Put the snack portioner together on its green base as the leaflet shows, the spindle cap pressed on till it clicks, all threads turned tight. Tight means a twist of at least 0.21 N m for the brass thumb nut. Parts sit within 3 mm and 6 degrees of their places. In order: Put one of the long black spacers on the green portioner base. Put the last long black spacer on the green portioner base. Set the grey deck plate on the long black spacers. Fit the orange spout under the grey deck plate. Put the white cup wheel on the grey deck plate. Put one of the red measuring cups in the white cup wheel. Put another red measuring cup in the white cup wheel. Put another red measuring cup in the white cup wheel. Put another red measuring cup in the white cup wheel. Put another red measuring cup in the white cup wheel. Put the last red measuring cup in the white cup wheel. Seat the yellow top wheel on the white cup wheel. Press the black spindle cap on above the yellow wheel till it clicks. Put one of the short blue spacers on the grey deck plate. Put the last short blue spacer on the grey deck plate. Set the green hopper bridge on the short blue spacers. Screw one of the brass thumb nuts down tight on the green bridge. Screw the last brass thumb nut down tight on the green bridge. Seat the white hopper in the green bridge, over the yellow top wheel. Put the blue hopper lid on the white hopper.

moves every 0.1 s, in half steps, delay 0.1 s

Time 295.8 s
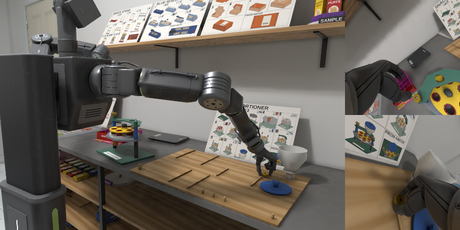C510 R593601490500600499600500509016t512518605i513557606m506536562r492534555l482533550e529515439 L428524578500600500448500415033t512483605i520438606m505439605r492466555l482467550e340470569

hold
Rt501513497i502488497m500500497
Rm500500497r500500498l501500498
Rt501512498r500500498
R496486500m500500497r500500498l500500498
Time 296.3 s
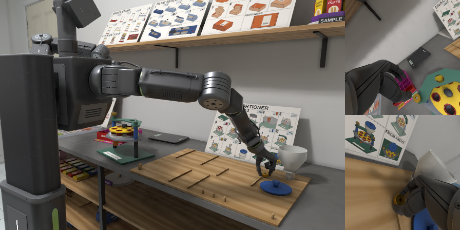C510 R593601490500600499600500509015t513519604i513556606m506537557r492534551l483533547e529515439 L428524578500600500448500415033t512483605i520438606m505439605r492466555l482467550e340470569

R494468500500496500500
R476450509500486500500m500500497r500500498l500500498
R449440518500472500500
R419440529500462500500
R403446536500456500500m500501499r500501498l500501499
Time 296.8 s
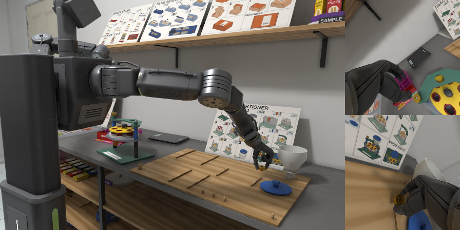C510 R586592493500600499598500522015t513519605i513556606m506537554r492534549l482533544e528513431 L428524578500600500448500415033t512483605i520438606m505439605r492466555l482467550e340470569

R394454540500454500500
R392460542500452500500
R392462542500452502500
R392462542500452502500
R390462542500452502500r499501499l500501499
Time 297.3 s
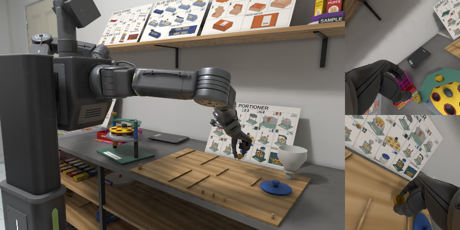C510 R564583501501600499585500553015t513519605i513556606m506538553r492535548l482534544e524512421 L428524578500600500448500415033t512483605i520438606m505439605r492466555l482467550e340470569

R390462542500452502500
R390462542500452502500
R392462542500452502500
R392462542500452502500
R390462542500452502500
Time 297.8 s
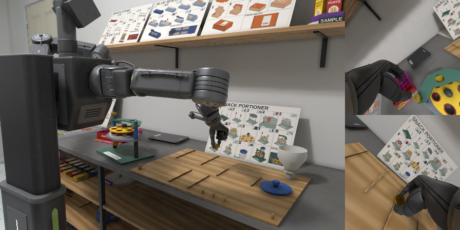C510 R541576510501600499561500579015t513519605i513556606m506538553r491535547l482535543e523512419 L428524578500600500448500415033t512483605i520438606m505439605r492466555l482467550e340470569

R390462542500452502500
R390462540500452502500
R390462540500452502500
R390462542502452502500
R390462542500452502500e518482549 Le502500500
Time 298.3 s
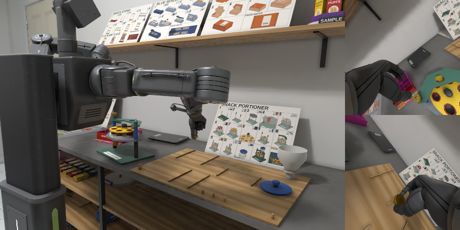C510 R519568519501600500531500595015t513519605i513556606m506538553r491535547l482535543e525511424 L428524578500600500448500415033t512483605i520438606m505439605r492466555l482467550e340470569

R392462542500452502500e520478557
R392460542500452502500e521472563
R392462540500452502500
R390462540500452502500t502512497r500501500
R390462540500452502500
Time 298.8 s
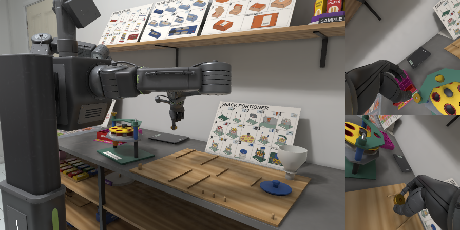C510 R496560528501600500496500600015t513519605i513556606m506538553r491536547l482535543e529506437 L427524578500600500448500415033t512483605i520438606m505439605r492466555l482467550e340470569

R390462542500452502500
R390462542500452500500
R392462542500452500500e498462604
R392462540500452502500e490458604
R392462540500454502500
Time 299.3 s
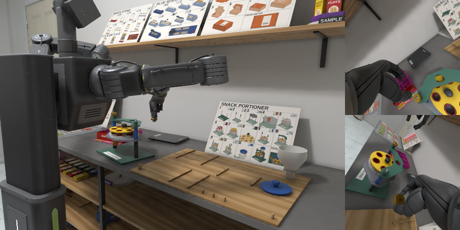C510 R473552537502600500462501592015t514519604i513556606m506538553r491536547l482535543e530498458 L427524578500600500448500415033t512483605i520438606m505439605r492466555l482467550e340470569

R392464540500458502500
R407476536500466502500
R431496525
R459510514
R480510503502498502500
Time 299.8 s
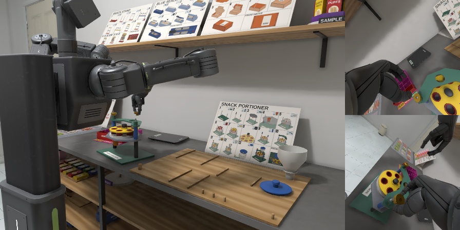C510 R456548544501600500443501582015t514519604i513556606m506538553r491536547l482535543e525494476 L427524578500600500448500415033t512483605i520438606m505439605r492466555l482467550e340470569

hold
hold
R500500498
hold
hold
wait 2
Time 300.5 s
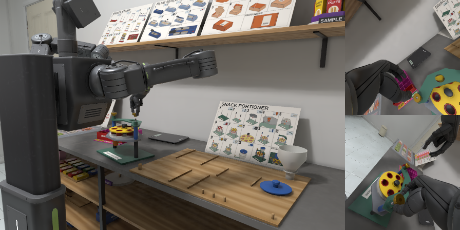C510 R455549544500600500443500582015t514519604i513556606m506538553r491536547l482535543e525495477 L427524578500600500448500415033t512483605i520438606m505439605r492466555l482467550e340470569

R502500496
hold
L498498498
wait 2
R498500498
R496504500500500498500
R496508500
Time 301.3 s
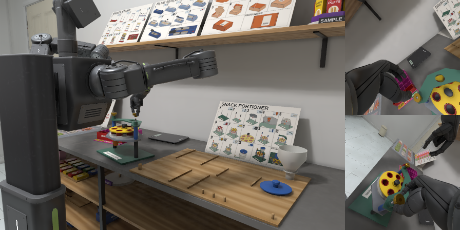C510 R455550544500600500443500582015t514519604i513556606m506538553r491536547l482535543e525495477 L427524578500600500448500415033t512483605i520438606m505439605r492466555l482467550e340470568

R498510500
R498510500
R498510498
R498512498
R500512496
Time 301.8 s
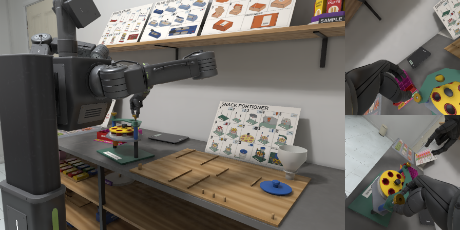C510 R455552544501600500443500582015t514519604i513556606m506538553r491536547l482535543e525496478 L427524578500600500448500415033t512483605i520438606m505439605r492466555l482467550e340470568

R500512498
R500512498
hold
R498504498
R498498498t499512498
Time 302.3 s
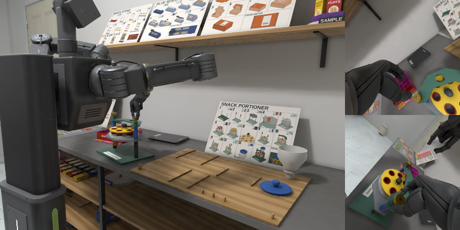C510 R455554544501600500443500582015t514519604i513556606m506538553r491536547l482535543e525497478 L427524578500600500448500415033t512483605i520438606m505439605r492466555l482467550e340470568

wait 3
R500500498
hold
R500500498498512500500
R500500498498552500500
R500500498500594500500
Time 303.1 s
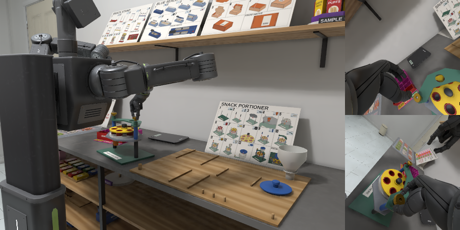C510 R455554544501600499446501584015t513519605i513556606m506538553r491536547l482535543e525497479 L427524578500600500448500415033t512483605i520438606m505439605r492466555l482467550e340470568

R498500498502624500500t502512497e471486565
R498498500504622500500e455460580
R500498500504584500500e458454562
R500498498504542498500
hold
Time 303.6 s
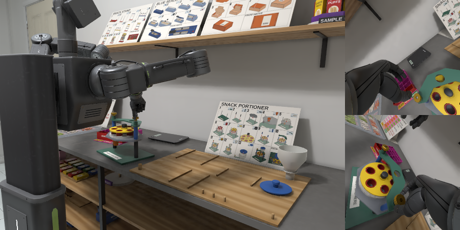C510 R455554544500600500516500599015t511519604i513556606m506538553r491536547l482535543e518491490 L427524578500600500448500415033t512483605i520438606m505439605r492466555l482467550e340470568

hold
hold
Rt504511498i501490498
R498500498t501505499i500495499
Rt499500500i500500499
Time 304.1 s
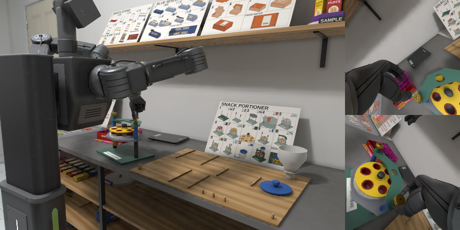C510 R455554544501600500519500598015t512519605i513556606m506538553r491536547l482535543e518491491 L427524578500600500448500415033t512483605i520438606m505439605r492466555l482467550e340470568

Rt499499500i500501500
Rt500498500i500501500
Rt500498500i500502500
Rt501496500i501503500
Ri500505500m500499504r500499504l500499503
Rt501499500m500500505r500499503
Rt501501500m500500505r500498506l501498505
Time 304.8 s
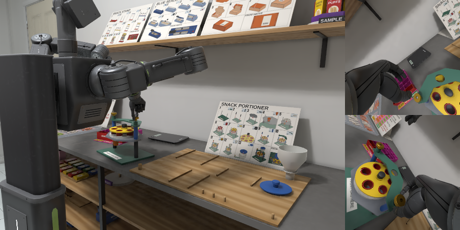C510 R455554544501600500519500598023t512514605i513563606m506537556r491535550l482534545e518491491 L427524578500600500448500415033t512483605i520438606m505439605r492466555l482467550e340470568

Rm499500505r500500503l500500503
Rr500500503l500500502
Rm500500503r500500502l500500501
Ri500499500l501499502
Rm500500501
Rr500500501
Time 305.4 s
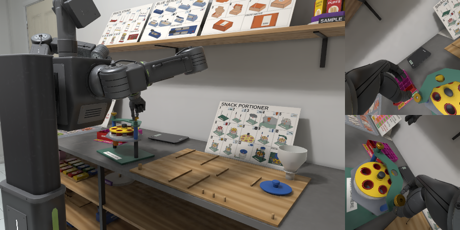C510 R455554544501600500519500598022t512515605i513563606m505537562r492534555l482533550e518491491 L427524578500600500448500415033t512483605i520438606m505439605r492466555l482467550e340470568

hold
hold
hold
R500498496
Re498488498
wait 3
R481498481500498500500t500502500i500499500e488482508
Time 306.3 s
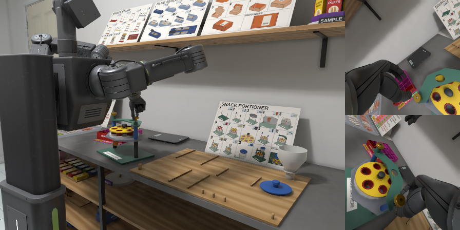C510 R455554544501600500519500598022t512515605i513563606m505537562r492534555l482533550e517489491 L427524578500600500448500415033t512483605i520438606m505439605r492466555l482467550e340470568

R469498467500496500500e483478515
R479498473500494500500t500501500
R504498490i500496499
R526498499500494500500i500493499
R534498495i500492499
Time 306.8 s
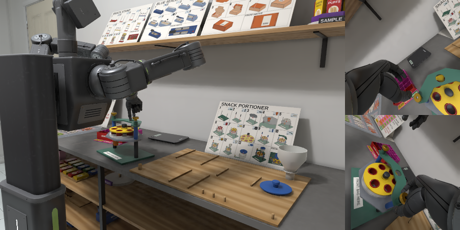C510 R452554541501600500516500599022t512517605i513566606m505537562r492534555l482533550e517487490 L427524578500600500448500415033t512483605i520438606m505439605r492466555l482467550e340470568

R537500484500494500500i499492499
R535500481i499490498
R529500515500494500500i500488498
R518498551500494500500
R498498552500494500500i501493499
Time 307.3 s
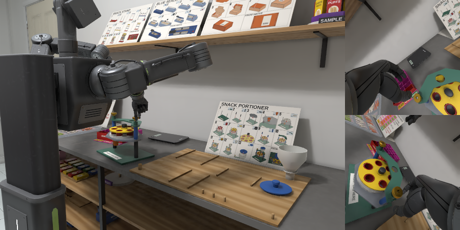C510 R459554541501600500512500599019t512517605i512559604m505537562r492534555l482533550e520488484 L427524578500600500448500415033t512483605i520438606m505439605r492466555l482467550e340470568

R481500527500494500500i500502501e483494527
R468500501500494500500i500504501e485492525
R466500497500494500500t503503500i500505501
R462498508500494500500t507504500
R464498511t508506500
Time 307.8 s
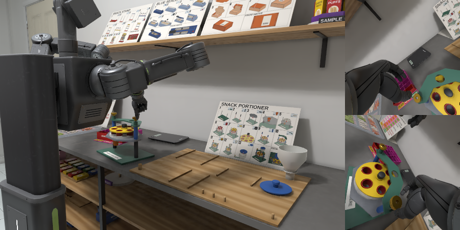C510 R455554546501600499507501600024t507512604i513561605m505537562r492534555l482533550e517487490 L428524578500600500448500415033t512483605i520438606m505439605r492466555l482467550e340470568

R471498479502496500500t509509500
R484500443502494500500t506511499
R504500444t502506499
R521498471500494500500t498500500
R532498497500494500500t497497500
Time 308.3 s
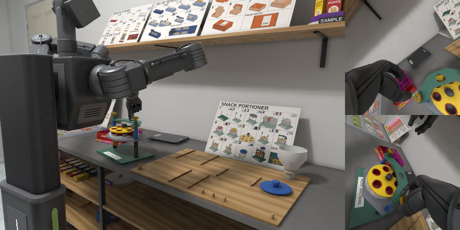C510 R452554540501600500503500600019t516520604i514565606m505537562r492534555l482533550e518488488 L427524578500600500448500415033t512483605i520438606m505439605r492466555l482467550e340470569

R536500501500494500500i499496500
R540500490500494500500t498498500i499494499e520500453
R537500486i499492499
R525500519500496500500i499490499
R510500556498496500500i500489499
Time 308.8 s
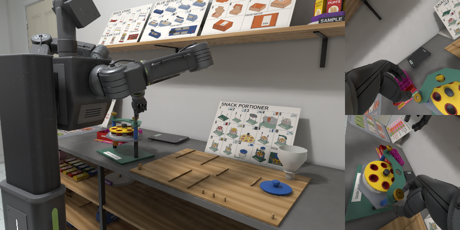C510 R459554540501600500499500600022t513517604i512566605m505537562r492534555l482533550e522488480 L427524578500600500448500415033t512483605i520438606m505439605r492466555l482467550e340470568

R490500552500494500500i500495499
R477500523500494500500i500501500
R468498497502494500500i500503500
R466498491500494500500i500503501
R460498502500494500500t507504501
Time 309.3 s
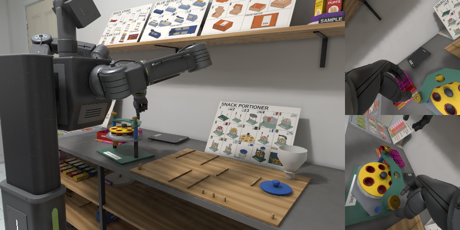C510 R457554546501600500495500600023t507513604i512560605m505537562r492534555l482533550e520488486 L428524578500600500448500415033t512483605i520438606m505439605r492466555l482467550e340470568

R460498506500494500500t508506500
R473498475t509509500e496494504
R492500442502494500500t506512500e517496469
R514500445t501506500
R525500475500494500500t498499500
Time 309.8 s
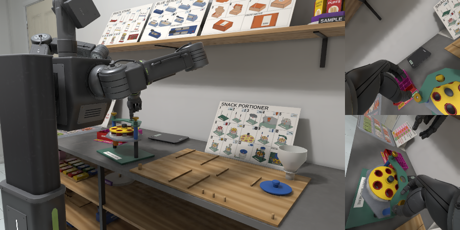C510 R451554542501600500490500600017t516520605i512562606m505537562r492534555l482533550e520488486 L427524579500600500448500415033t512483605i520438606m505439605r492466555l482467550e340470569

R532500499500494500500t497497500
R534500507498494500500
R540500496i499494499
R538500490500496500500i499492499
R523500521500496500500i500491499
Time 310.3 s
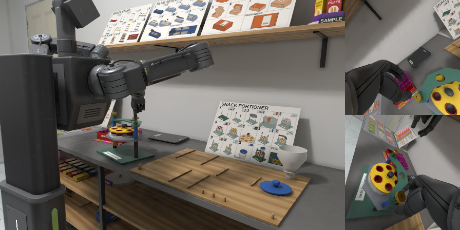C510 R457554541501600500486500599022t513518605i512567606m505537562r492534555l482533550e523489478 L427525579500600500448500415033t512483605i520438606m505439605r492466555l482467550e340470569

R502498554500494500500i500490499
R484498551500494500500
R473500521500494500500i500501500e485492531
R468500493500494500500
R465498487502494500500i500503501
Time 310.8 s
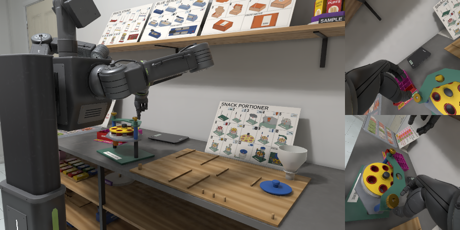C510 R457554547501600500481501598022t507514605i513560605m505537562r492534555l482533550e521488483 L427524578500600500448500415033t512483605i520438606m505439605r492466555l482467550e340470569

R460498496502494500500t506504500i500502500
R460498502502494500500t507506500
R477500473500494500500t508509499
R500500442500494500500t506511499
R518500447t502506499
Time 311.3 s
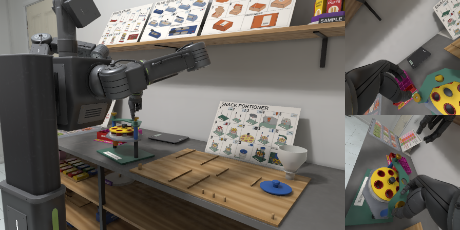C510 R451554544501600500477500597020t514517604i513562605m505537562r492534555l482533550e520488485 L427524578500600500448500415033t512483605i520438606m505439605r492466555l482467550e340470568

R527498477500494502500t498500500
R530498503t497497500
R534500511498494500500i499496500
R540500502i499493500e513500465
R538500496500494500500i499491499e511498466
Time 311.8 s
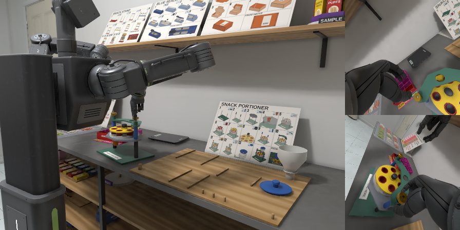C510 R456554541501600500473500596023t513517604i513568606m505537562r492534555l482533550e524489477 L427524578500600500448500415033t512483605i520438606m505439605r492466555l482467550e340470569

R519500523500494500500i500490499e496494504
R492500554500494500500i501489499e480492547
R476500549500494498500
R471498519i500501500
R482498495502496500500i500504500
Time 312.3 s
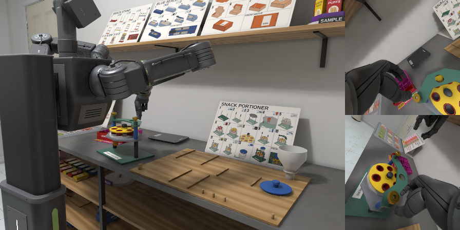C510 R458554548501600499469501595020t511515604i513557605m505537562r492534555l482533550e521487482 L427524578500600500448500415033t512483605i520438606m505439605r492466555l482467550e340470568

R490498488t503504500
Rt506505501
Rt506505501
Rt507505500
Rt508506500
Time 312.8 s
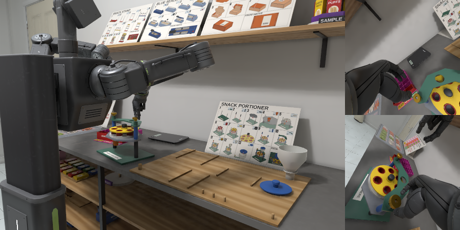C510 R456554546501600500467500595022t509514605i513562605m505537562r492534555l482533550e522488481 L427524578500600500448500415033t512483605i520438606m505439605r492466555l482467550e340470568

R494500498
R486500495500500500500t509507500
R474500491500498500500t509508499
R462500498500496500500t509509499
R460498500500494500500t508511499
